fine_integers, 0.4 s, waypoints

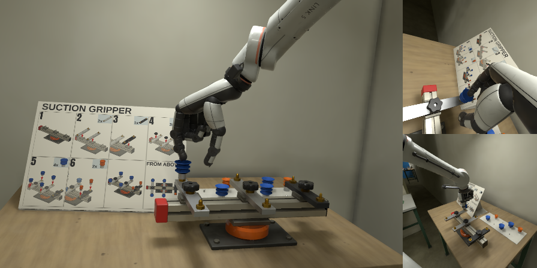R 628 1 176, 2 1 -100, 90 43 2, 27, tips 21 32 176, 22 99 177, 9 62 105, -14 57 94, -30 55 84. Base. Camera -34 497 363, 78 -60 -16, -60 -80 6
62836,134,17586,16768,26475,298,2745,2090,3176,17609,2157,9915,17713,912,6189,10489,-1393,5736,9381,-3038,5548,8442,0,0,0

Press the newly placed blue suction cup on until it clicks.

62468,40,16273,16844,26618,-21,3037,2147,3016,17661,2098,10459,17856,873,6169,10469,-1395,5738,9399,-2948,5536,8388,11,10,0
